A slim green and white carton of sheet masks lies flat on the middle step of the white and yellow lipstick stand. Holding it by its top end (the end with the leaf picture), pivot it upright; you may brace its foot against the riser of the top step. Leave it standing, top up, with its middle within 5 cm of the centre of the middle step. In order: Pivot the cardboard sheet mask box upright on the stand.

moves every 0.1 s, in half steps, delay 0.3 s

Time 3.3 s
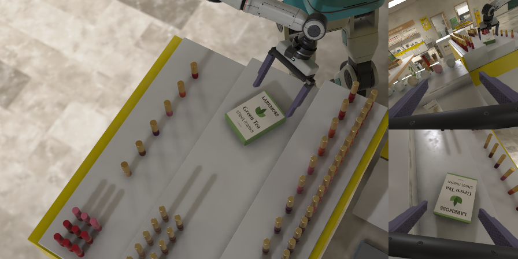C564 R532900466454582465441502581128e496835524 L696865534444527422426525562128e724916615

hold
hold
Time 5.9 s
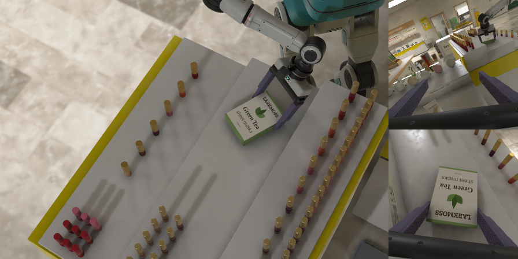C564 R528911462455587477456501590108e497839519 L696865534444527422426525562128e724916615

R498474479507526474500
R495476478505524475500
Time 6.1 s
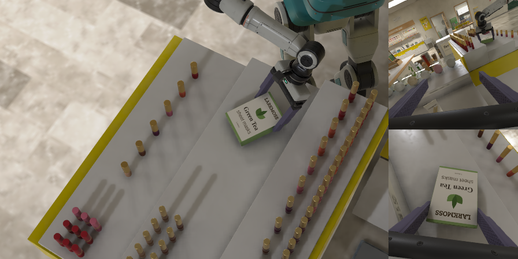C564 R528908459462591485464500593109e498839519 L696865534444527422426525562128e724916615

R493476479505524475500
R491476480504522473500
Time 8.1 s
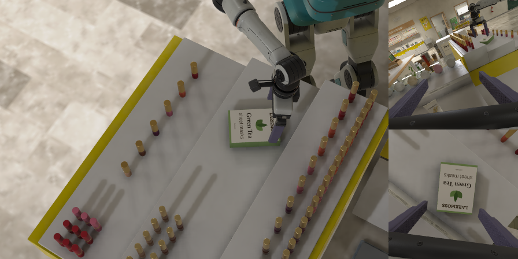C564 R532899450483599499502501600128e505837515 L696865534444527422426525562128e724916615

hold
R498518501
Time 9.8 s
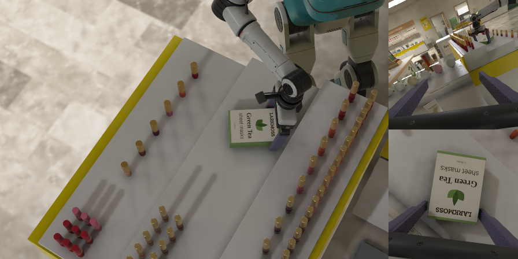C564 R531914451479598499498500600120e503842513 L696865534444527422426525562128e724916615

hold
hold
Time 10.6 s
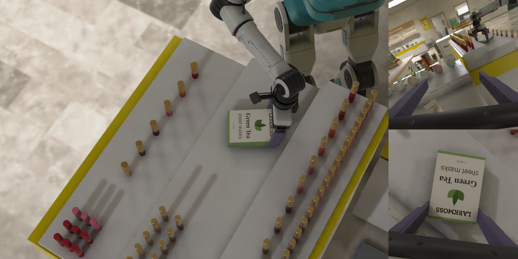C564 R530912449487599500503500600108e502842514 L696865534444527422426525562128e724916615

R485470481493518470500
R483470482493518470500
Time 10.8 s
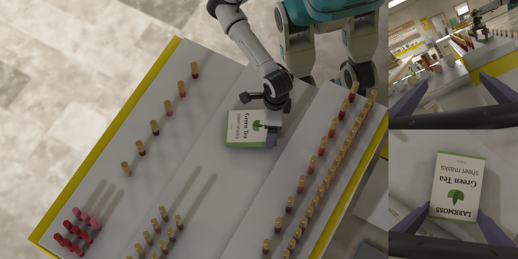C564 R529908447499600500510500599107e499843515 L696865534444527422426525562128e724916615

R483470482492518468500
R482470483490516469500
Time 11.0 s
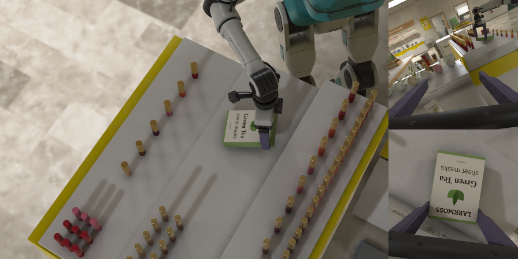C564 R527904445513599497520500598107e495845517 L696865534444527422426525562128e724916615

R478472484489516470500e465528523
R478472484489516470500
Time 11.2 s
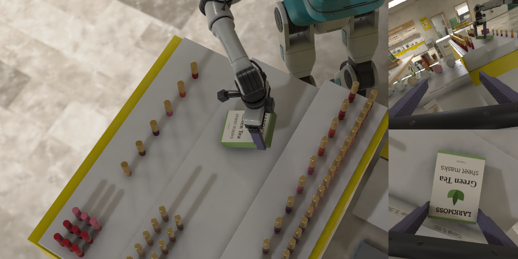C564 R526901443524597493527500596108e492846520 L696865534444527422426525562128e724916615

R477474487488516468500
R476474488486516469500
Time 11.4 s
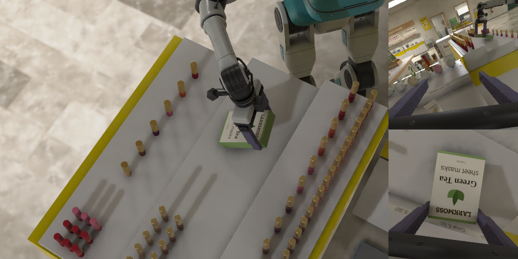C564 R524898441532594489531501595108e490847521 L696865534444527422426525562128e724916615

R474476489484516470500
R474478489484514470500
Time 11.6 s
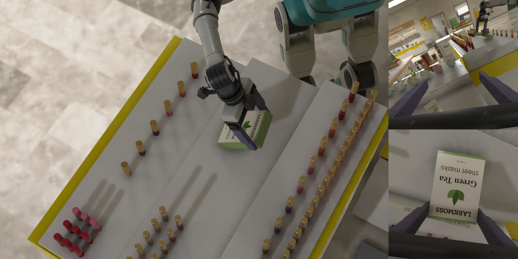C564 R521894439544588481538500592108e485852525 L696865534444527422426525562128e724916615

R474480489483514473500
R474482489483514473500
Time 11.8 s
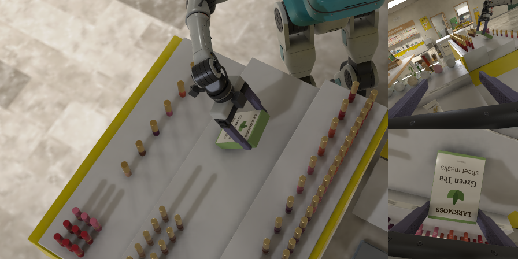C564 R518892438553581474544500590108e481855529 L696865534444527422426525562128e724916615

R472484490481514472500
R471484493481514472500
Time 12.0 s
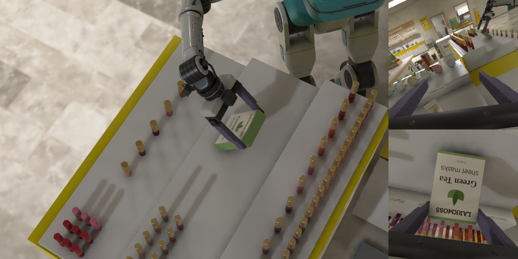C564 R516890438558575468547500588108e479857531 L696865534444527422426525562128e724916615

R471488493481514472500
R471490493479514473500
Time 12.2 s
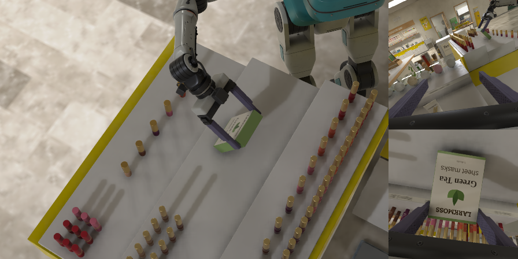C564 R513888436564566460552501585108e476860535 L696865534444527422426525562128e724916615

R469492494480514475500
R468494492478514475500
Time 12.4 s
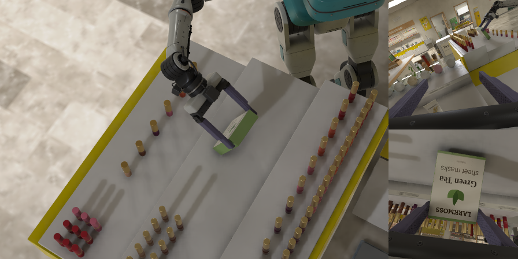C564 R509886435569553450558501581108e472867541 L696865534444527422426525562128e724916615

R470492491478514475500
R470488486480516479500
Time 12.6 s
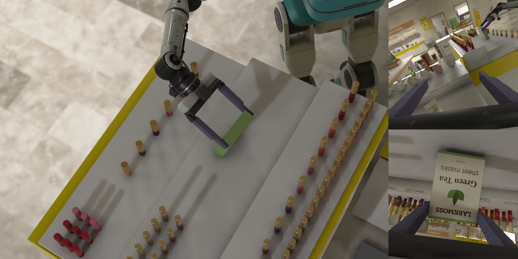C564 R505885434571541443563501578108e470872546 L696865534444527422426525562128e724916615

R474484459486522487500
R478486428493530495500
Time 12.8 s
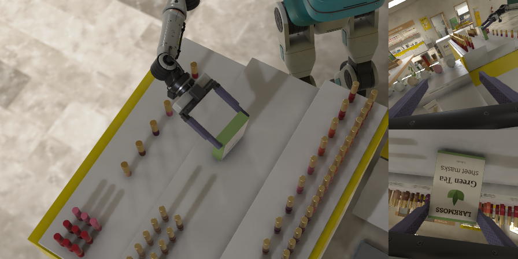C564 R502884433571529436567501574108e468875550 L696865534444527422426525562128e724916615

R477498410499534498500
R474510408499532498500
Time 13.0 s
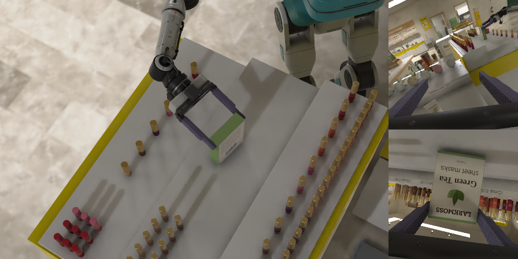C564 R499883430567522429573501569108e468876551 L696865534444527422426525562128e724916615

R476514429500524500500
R483512455501516502500e513476473
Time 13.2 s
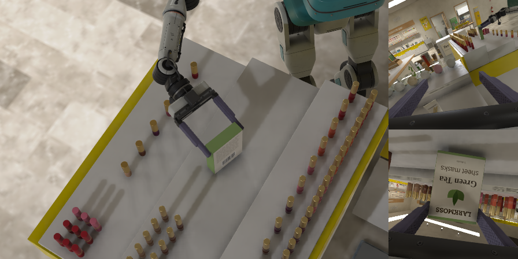C564 R497882422560520423579501562108e468875549 L696865534444527422426525562128e724916615

R491504480e507482487
hold
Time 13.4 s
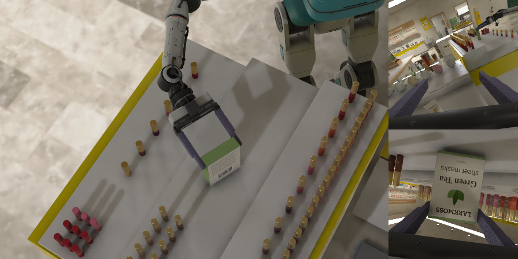C564 R494883413552520417585501553108e470872545 L696865534444527422426525562128e724916615

hold
R502502499
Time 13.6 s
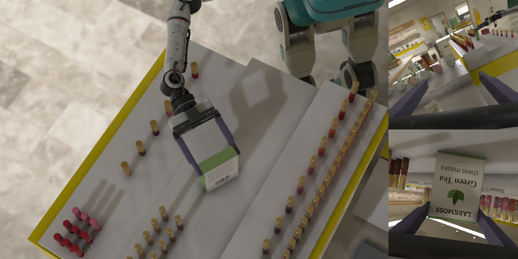C564 R493885409548520414587501549108e471869541 L696865534444527422426525562128e724916615

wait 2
R500502500500500500520
hold
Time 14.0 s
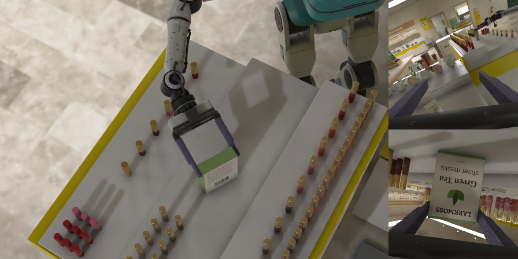C564 R493885409547521414587501549108e472868541 L696865534444527422426525562128e724916615

hold
hold
R499498503
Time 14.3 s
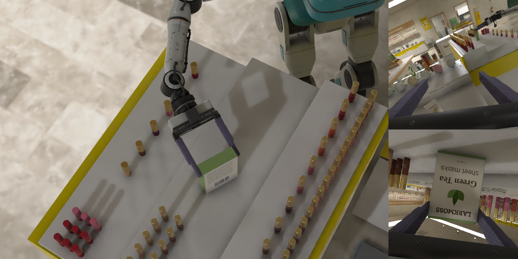C564 R493885409547520414587501548108e472868541 L696865534444527422426525562128e724916615

R490492519
R478486536
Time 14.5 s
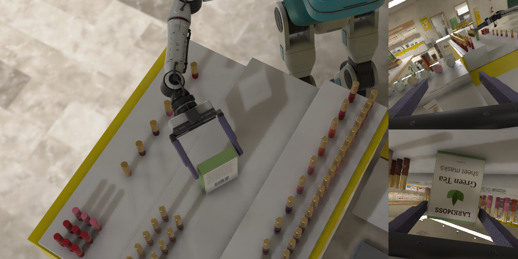C564 R493885409547521414587501549128e472868541 L696865534444527422426525562128e724916615

R472476553
R467468562
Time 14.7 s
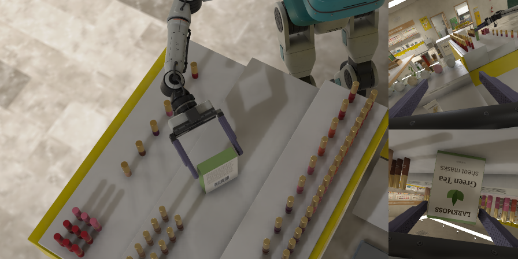C564 R492885410547521414587501549128e472869541 L696865534444527422426525562128e724916615

R467462565
R467458562
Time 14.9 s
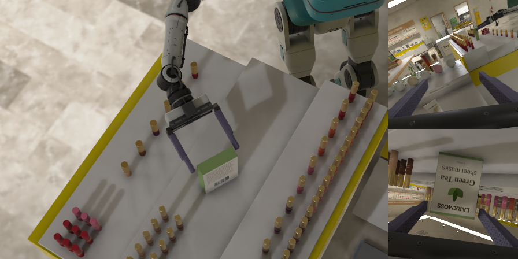C564 R489882416547520414588501548128e469874548 L696865534444527422426525562128e724916615

R470458554
R475464543
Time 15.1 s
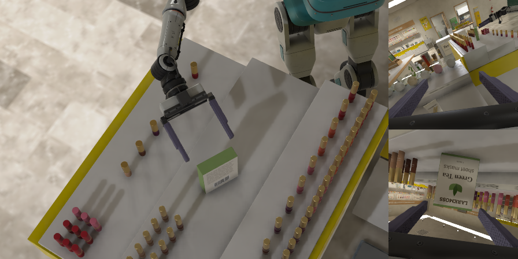C564 R485878423547520414588501548128e468880553 L696865534444527422426525562128e724916615

R487478523
hold
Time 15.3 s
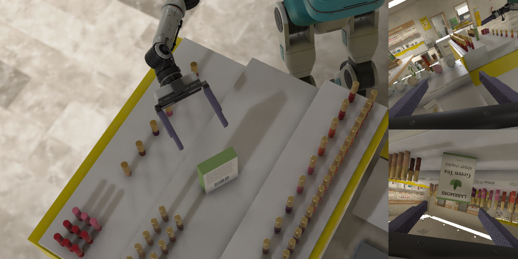C564 R481873429547520414588501548128e467884556 L696865534444527422426525562128e724916615

hold
hold
